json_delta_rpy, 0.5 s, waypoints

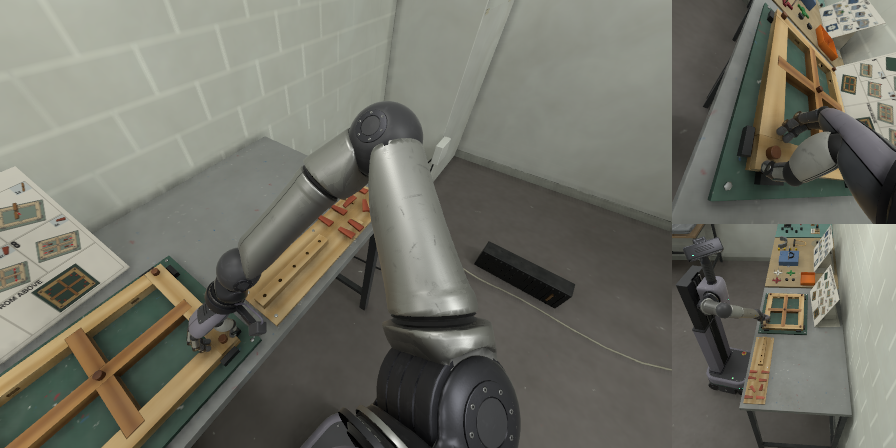R 399 -13 40, -3 -5 -100, 34 94 -5, 37, tips 12 18 104, 20 68 105, 6 67 105, -8 34 55. Base. Head -43 48. Camera 108 -56 586, 49 -46 -74, -68 -73 0

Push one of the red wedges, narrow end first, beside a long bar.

{"arm": {"position": {"x": 0.0, "y": 0.0, "z": 28.0}, "rotation": {"roll": 0.2, "pitch": 0.7, "yaw": 0.1}, "grip": 0.37, "thumb": {"thumb_x": 0.1, "thumb_y": 0.1, "thumb_z": -0.4}, "index": {"index_x": 0.4, "index_y": -6.2, "index_z": 0.2}, "middle": {"middle_x": 0.1, "middle_y": -5.3, "middle_z": 0.4}, "ring": {"ring_x": 0.0, "ring_y": 0.1, "ring_z": 0.2}}}
